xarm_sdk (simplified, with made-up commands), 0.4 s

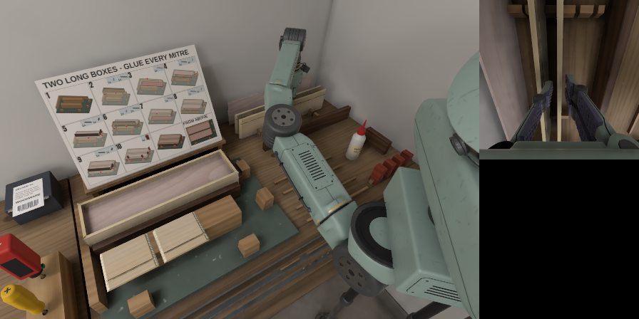R 483 -609 93, 0 0 -100, -71 71 0, 22. Base. Camera 414 300 693, 19 -67 -71, -96 -27 -1
arm.set_servo_cartesian([482.6, -608.9, 93.3, -180.0, -0.2, -135.0])
arm.set_gripper_position(158)
base.move(0.0, 0.0, 0.0)

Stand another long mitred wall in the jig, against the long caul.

arm.set_servo_cartesian([482.8, -608.9, 93.7, -180.0, -0.2, -135.0])
arm.set_gripper_position(3)
base.move(0.0, -0.1, 0.0)
